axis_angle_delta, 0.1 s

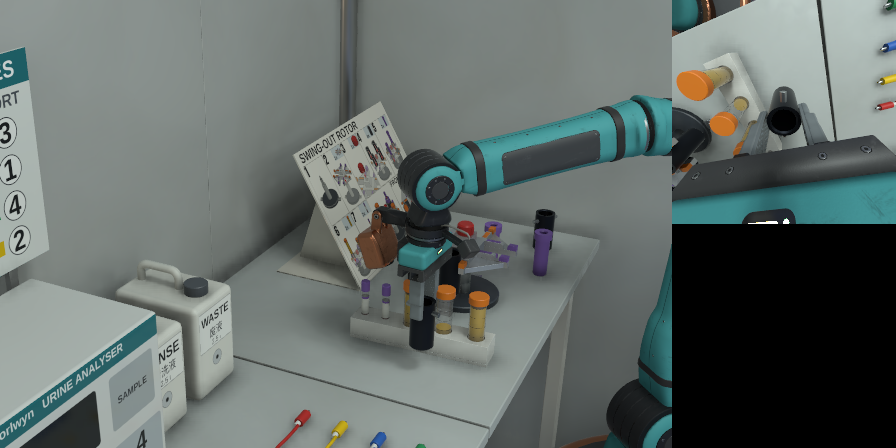R 381 378 969, 0 0 -100, -4 100 0, 41. Camera -252 1646 1730, 49 -77 -40, -84 -54 1

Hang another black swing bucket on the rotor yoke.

position: 1.6 -2.2 6.1; rotation: -0.04 0.04 1.00 1.5; gripper: 3.3
